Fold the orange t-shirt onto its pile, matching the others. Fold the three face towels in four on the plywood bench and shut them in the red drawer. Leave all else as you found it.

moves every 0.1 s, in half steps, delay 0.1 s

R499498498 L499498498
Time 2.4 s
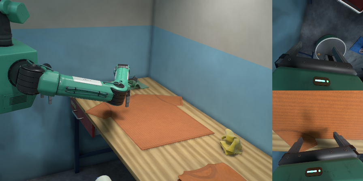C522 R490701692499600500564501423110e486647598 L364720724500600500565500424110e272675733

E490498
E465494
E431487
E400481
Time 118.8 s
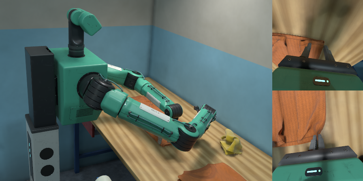C522 R596722637480590538588500547006e563663533 L554720614488597523411500454046e507656676

L496514500504502493500
L494518499505502491500
L493518501504502493500
hold
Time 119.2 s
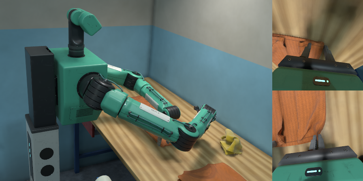C522 R596722637480590538588500547006e563663533 L553723613493596526411506455046e506657676

hold
L497506501500500500500
hold
L497504501499500502494
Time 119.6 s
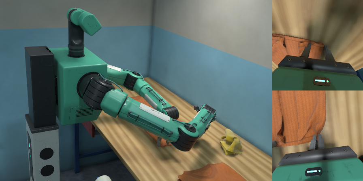C522 R596722637480590538588500547006e563663533 L553724613495596526411508455046e506657676

L499506502
L501506503499500502493
L502506505
L502506505498500504494
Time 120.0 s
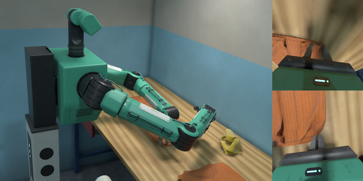C522 R596722637480590538588500547006e563663533 L554723614495596526411507456034e506657676

L503506506
L503506504499498502495
L504506505499498502500
L503506504498500504494
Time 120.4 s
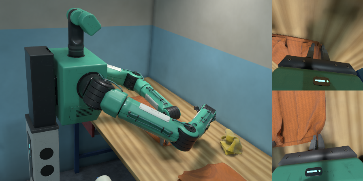C522 R596722637480590538588500547006e563663533 L555723614494596526411506455023e506657676

L503506506
L502506505499500502494
L503506506
L503508504499500502496
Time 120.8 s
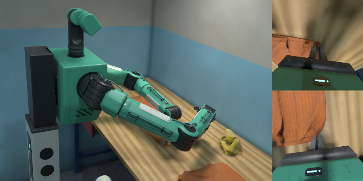C522 R596722636480590538588500547006e563663533 L556723615493597525411505455012e507657676

L504508505
L503506504499498502500
L503506506
L503508506499500502500
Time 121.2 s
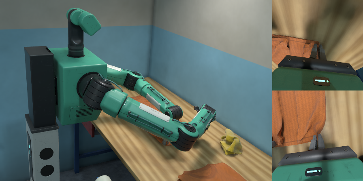C522 R596722636480590538588500547006e563663533 L557723615492597525411504454007e507657676

hold
hold
hold
R492488507495500497500e507486508 L495484513494498499500
R487466516491500495500 L490460524486498497500
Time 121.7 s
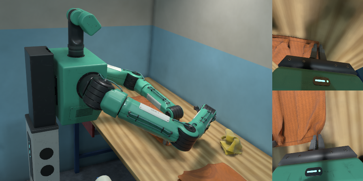C522 R596722636480590538588500547006e563663533 L557723615491597524411504455007e507657676

R487448525489500494500 L486444531484498496500
R483442527489500494500 L482440529484500496500
R481442533489500494500 L481440533482500495500
R479444539489500494500 L477442540483500493500e475482577
